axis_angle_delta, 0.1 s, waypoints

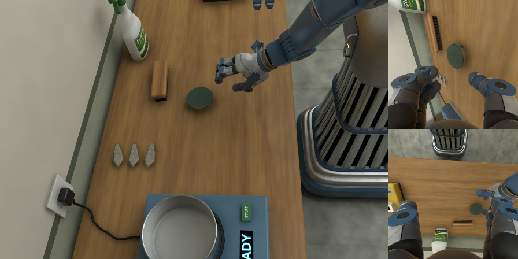R 442 69 285, 0 0 -100, 0 100 0, 115, tips 0 -72 116, 15 70 117, -15 70 117. L 535 236 103, 79 -3 -62, -62 2 -79, 45, tips 0 35 116, 15 -33 118, -15 -33 117. Camera 457 861 868, 18 -51 -84, -98 -8 -17

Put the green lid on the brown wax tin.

right position: 0.0 0.0 0.0
left position: -0.6 -0.1 1.5; rotation: -0.49 0.75 -0.44 0.1; gripper: 4.5; thumb: 0.0 0.0 0.0; index: 0.0 -0.1 0.0; middle: 0.0 -0.1 0.0
